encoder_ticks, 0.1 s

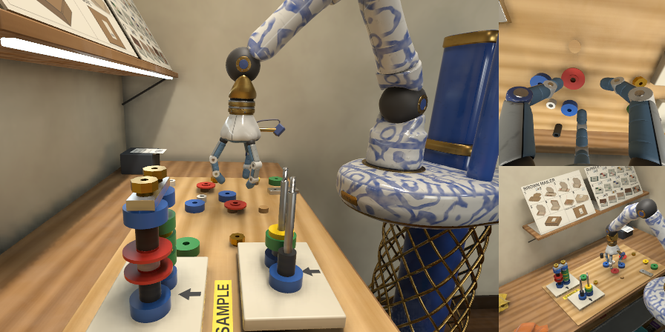R joints -15 30 -23 109 16 44 -65, 496 -30 102, 0 0 -100, 67 74 0, 65, tips 0 -40 147, 35 20 147, -35 20 147. Torso joints 525. Base. Camera 713 600 300, -35 -91 -25, -94 35 4
1881,2385,1786,3293,2231,2548,1310,65,0,-40,147,35,20,147,-35,20,147,525,0,0,2048

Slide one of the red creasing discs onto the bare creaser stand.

1919,2418,1793,3299,2255,2511,1294,65,0,-40,147,35,21,147,-35,21,146,525,0,0,2048
